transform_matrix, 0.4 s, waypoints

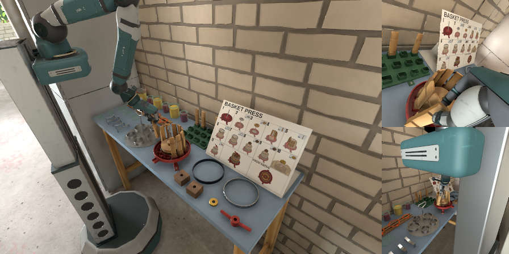R 345 -165 1018, 12 14 -98, 67 -74 -3, 0, tips 15 35 125, 16 56 125, 6 44 72. Base. Camera 125 -1022 1535, 37 75 -55, 87 -49 -7
matrix: 0.736 0.668 0.115 0.345 0.653 -0.744 0.139 -0.165 0.178 -0.027 -0.984 1.018; gripper: 0.000; thumb: 0.015 0.035 0.125; index: 0.016 0.056 0.125; middle: 0.006 0.044 0.072
base: 0.000 0.000 0.000

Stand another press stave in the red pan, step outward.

matrix: 0.814 0.543 0.209 0.332 0.526 -0.840 0.131 -0.186 0.247 0.003 -0.969 1.013; thumb: 0.015 0.038 0.124; index: 0.016 0.055 0.125; middle: 0.006 0.043 0.072
